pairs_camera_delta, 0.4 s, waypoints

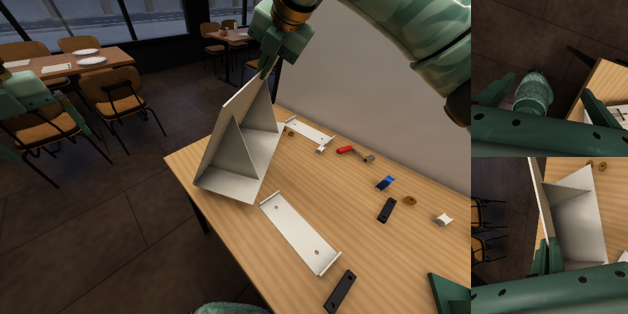R 66 -211 390, -21 28 94, 83 55 2, 3. L -385 -33 328, 0 69 72, 70 -52 49, 110. Base. Head 5 47. Camera 443, 0 -69 -73

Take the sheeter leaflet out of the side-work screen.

R: position x=-84 y=+1 z=+20 rotation rx=+6.0 ry=+13.7 rz=+19.3 grip=-2 | L: position x=+0 y=+0 z=+0 rotation rx=+0.0 ry=+0.1 rz=-0.1 | base forward=+0 left=+0 turn_left=+0.0
